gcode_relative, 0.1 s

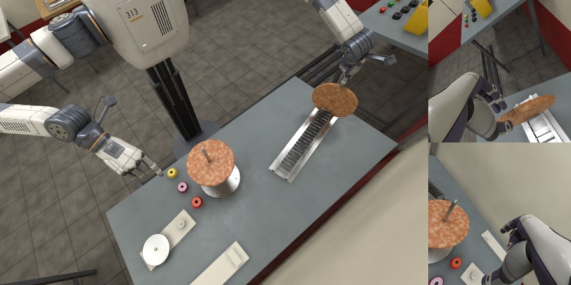R 468 -275 1125, 13 6 -99, 90 41 14, 60, tips 15 -5 124, 15 98 125, 6 43 74, -10 41 66, -21 39 59. L 575 565 960, 3 -13 -99, 21 -97 13, 18, tips 15 -14 124, 20 -47 121, 4 -48 120, -10 -38 59, -21 -38 54. Base. Camera 797 -174 1634, -45 17 -87, 59 80 -15

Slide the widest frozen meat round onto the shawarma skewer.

T2 G91 G1 X0.1 Y0.0 Z-8.1 A0.0 B0.0 C0.0 S18.5
